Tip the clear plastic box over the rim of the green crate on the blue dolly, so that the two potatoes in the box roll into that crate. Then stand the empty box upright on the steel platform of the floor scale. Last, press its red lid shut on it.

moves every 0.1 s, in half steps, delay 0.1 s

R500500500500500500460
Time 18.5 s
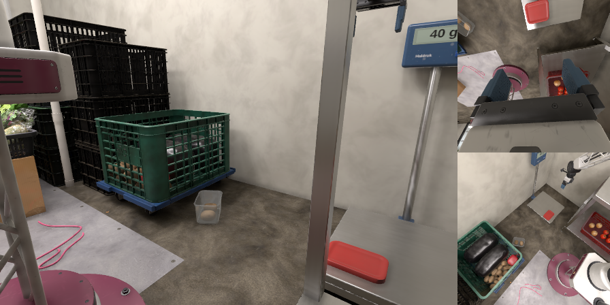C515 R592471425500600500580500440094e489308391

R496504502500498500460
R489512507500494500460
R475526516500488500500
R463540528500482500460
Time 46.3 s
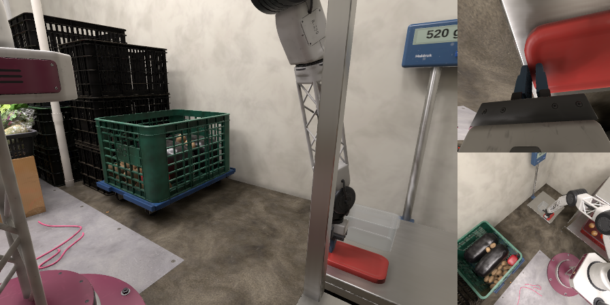C515 R584638436500600500581500441011e531443415

hold
hold
hold
R500496500
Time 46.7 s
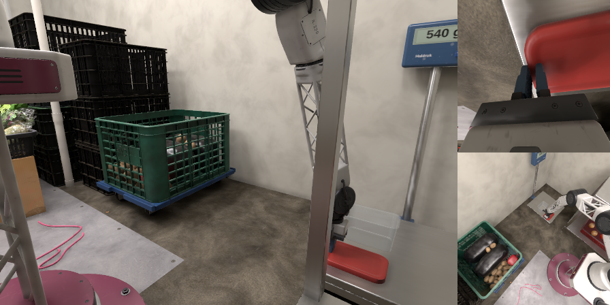C515 R584638436500600500581500441011e531443415

R500486500
R500464500
R500444500
R502422502
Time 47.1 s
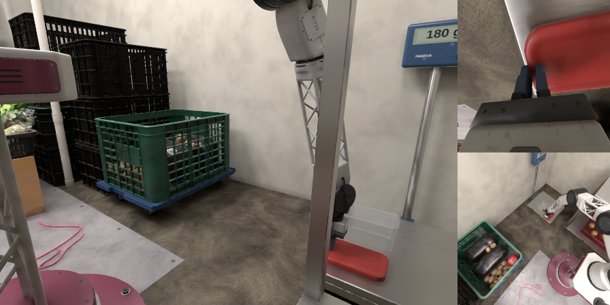C515 R584634436500600500581500441011e531436415

R502412502
R507408505
R511414513
R527430529
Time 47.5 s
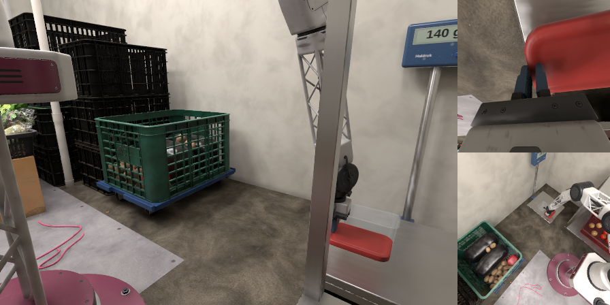C515 R585615437500600500581500441011e530418415

R541448546
R552468561
R559482571
R563492572
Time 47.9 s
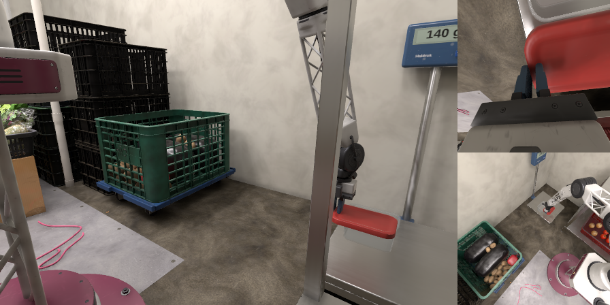C515 R592606446500600500581500441011e529415419

R563496572
R561496570
R557496565
R543498548
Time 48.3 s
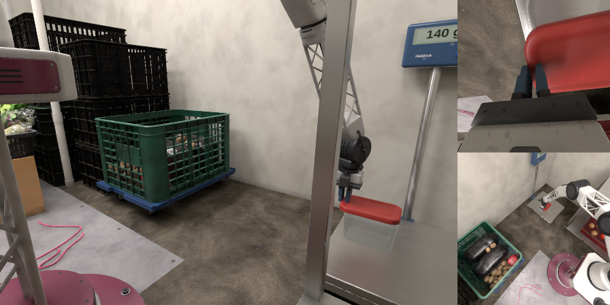C515 R605604461500600500581500441011e529422425

R527500531
R514500515
hold
hold
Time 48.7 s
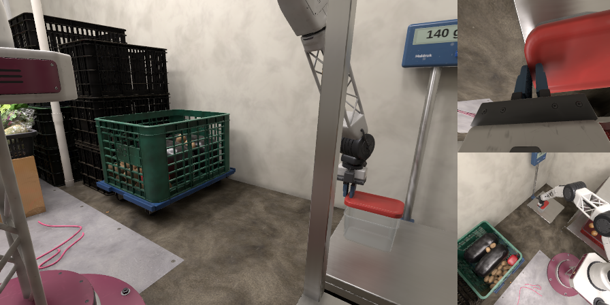C515 R612604469500600500581500441011e530427428

hold
R500500500
hold
hold
R500500498
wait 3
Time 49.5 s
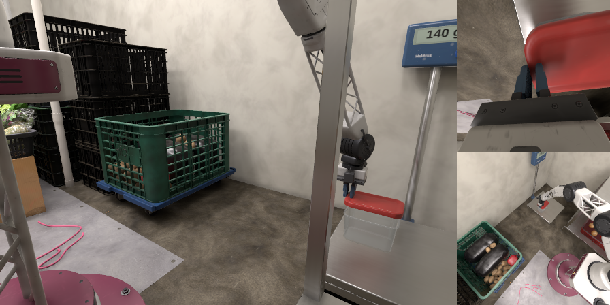C515 R612604468500600500581500441011e530427428

R502504496497500508500
R503510492496500517500
R503520492497500512500
R502528496
R500528500
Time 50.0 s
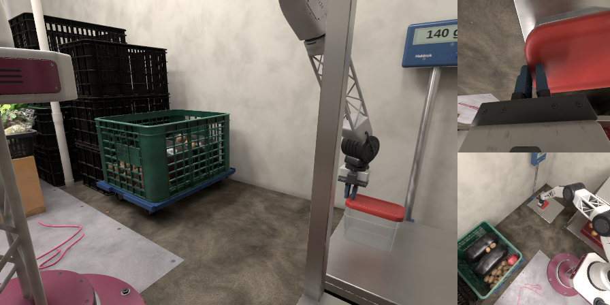C515 R612606467492600498580505441011e531432427

R498522500
R494512501
R492502499
R490502499
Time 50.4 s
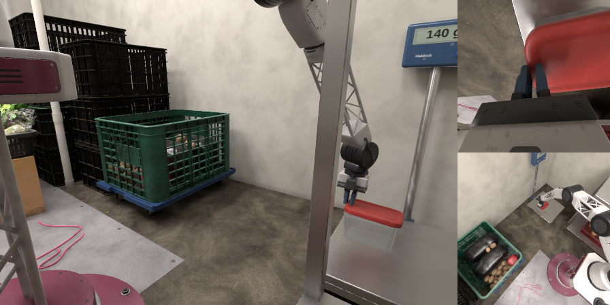C515 R611611467492600498580505441011e531436427

R492504499500500498500
R492508499502500496500
R492508499501500494500
R492508499501500494500
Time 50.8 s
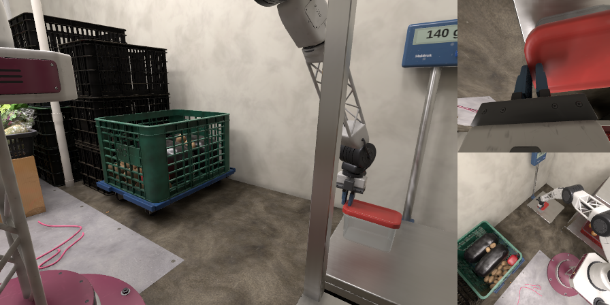C515 R610612467495600499580504441011e530435427

R494506499501500494500
R496506498502500496500
R494508499502500496500
hold
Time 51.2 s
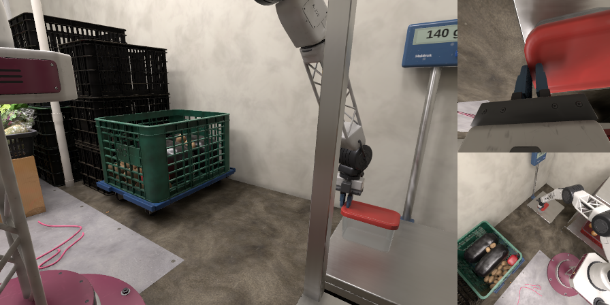C515 R609613467498600500581501441011e530435427

R496504498500500498500
R498502500500500498500
hold
hold
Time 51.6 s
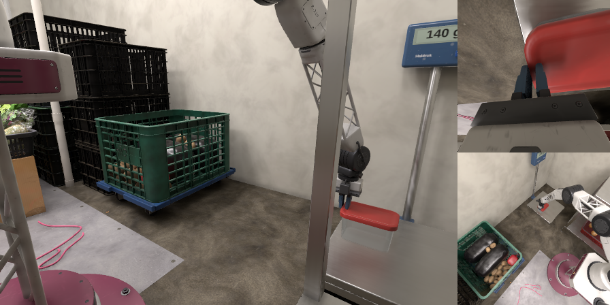C515 R608615466500600500581500441011e530435428

hold
R500500500500500500510
R500498500500500500509
R502492498
R507484493
R524484482
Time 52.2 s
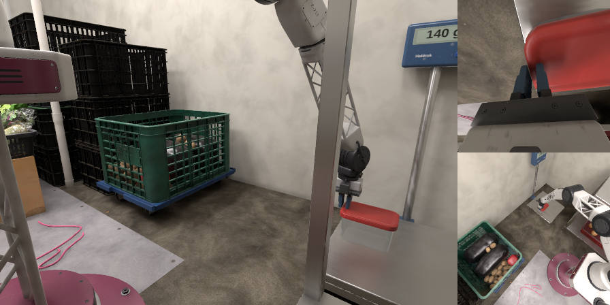C515 R608613466500600500581500441021e530433427

R543488470
R556496456
R564500452
R556508458
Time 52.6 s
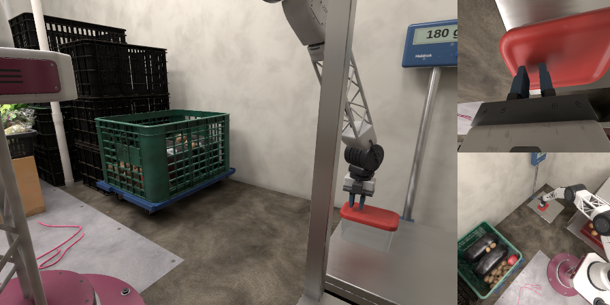C515 R619612458500600500581500441020e534436421

R541514468
R522518482
R508520495
R502518502
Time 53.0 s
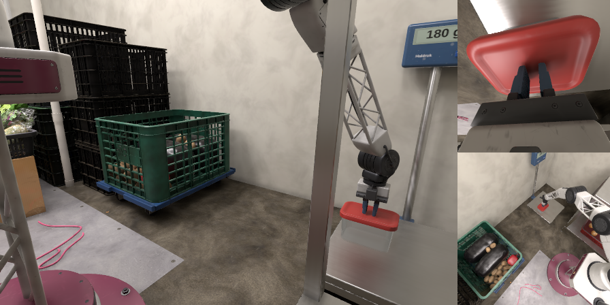C515 R625615454500600500581500441020e536441417

R500520500
R498526498
R496532498
R496534498
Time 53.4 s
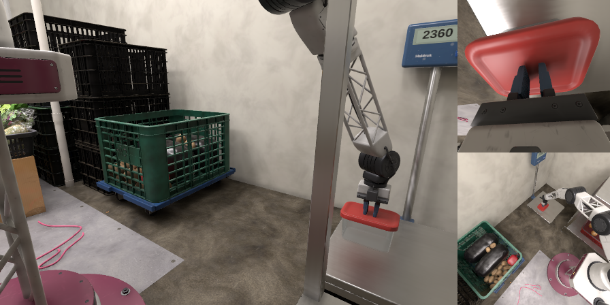C515 R626615454500600500581500441020e536442417

R494538497
hold
hold
R494528497
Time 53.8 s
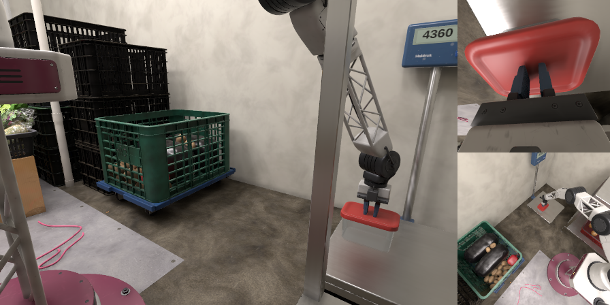C515 R626615454500600500581500441020e536443417

R492514497
R492488497
R489458495500500500540
R487428491500500500540
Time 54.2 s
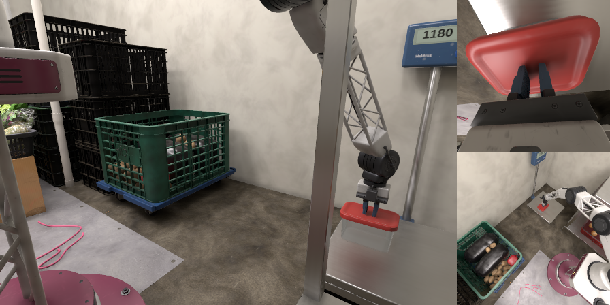C515 R624612453500600500581500441020e536438417

R480416484500500500540
R472418477500500500540
R467420473500500500540
R465424473500500502540
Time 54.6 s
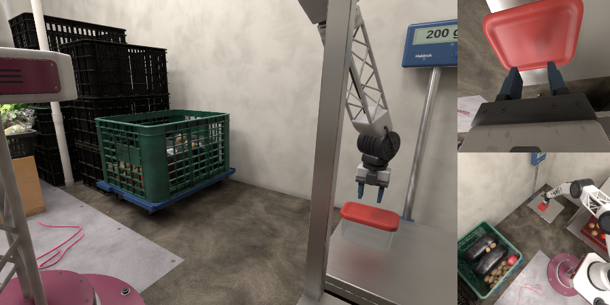C515 R619595449501600500581500441060e534417415

R467432475498500502534
R476448482
R485468487
R493484495
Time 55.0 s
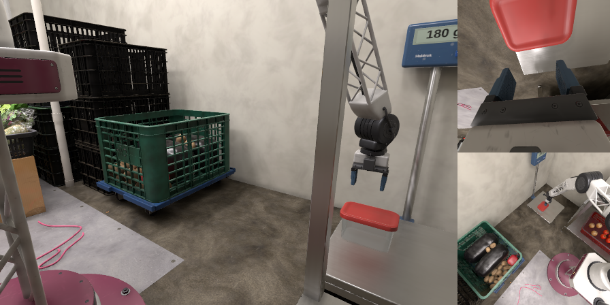C515 R614584445500600500581500441081e532405413

hold
hold
hold
R500500500
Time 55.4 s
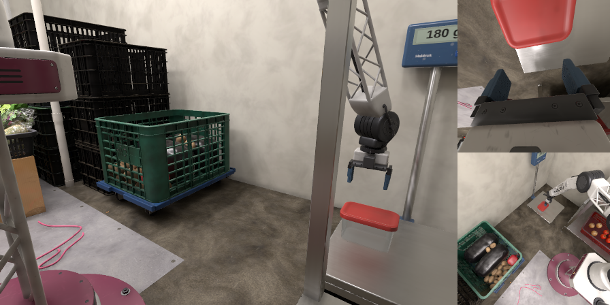C515 R614583445500600500581500441094e532403413

hold
hold
hold
hold
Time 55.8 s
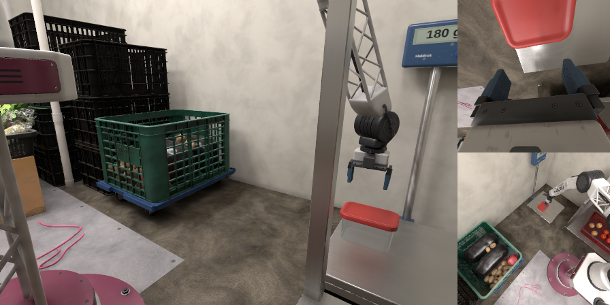C515 R614583445500600500581500441094e532403413

hold
hold
hold
hold
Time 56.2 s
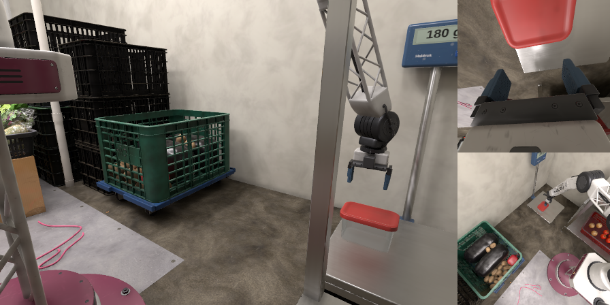C515 R614583445500600500581500441094e532403413

done
